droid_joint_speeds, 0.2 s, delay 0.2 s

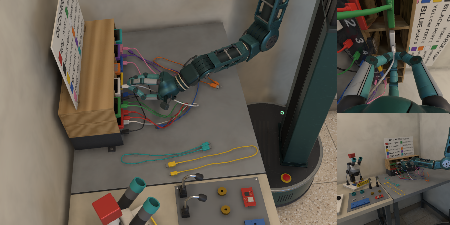R joints -43 3 97 -21 -43 64, 542 266 150, 100 4 5, -2 -55 83, 1, tips 0 -9 154, 8 5 153, -8 5 153. Torso joints 654. Base. Camera 245 1081 1058, 13 -61 -78, -99 -14 -6

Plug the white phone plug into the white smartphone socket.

[0.01, 0.01, -0.01, 0.00, 0.01, 0.00, 1.00, 0.000, 0.000, 0.000, 0.000, 0.000, 0.000, 0.000, 0.000, 0.000, 0.000, 0.000, 0.000, 0.00]
